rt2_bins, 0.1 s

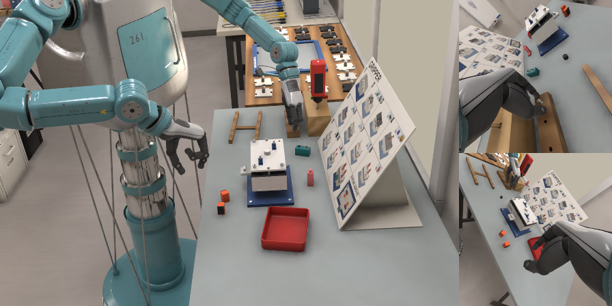R 410 -247 992, 0 0 -100, 57 82 0, 17, tips 15 24 124, 15 69 125, 7 44 74. L 405 281 839, 0 0 -100, -71 71 0, 12, tips 15 -28 124, 15 -66 126, 6 -44 74. Base. Camera 1039 -1012 1599, -49 71 -51, 85 52 -9

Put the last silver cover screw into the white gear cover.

0 128 128 128 128 128 128 208 128 128 128 128 128 128 128 128 128 128 128 128 128 128 128 237 128 126 128 128 130 128 128 128 128 128 128 128
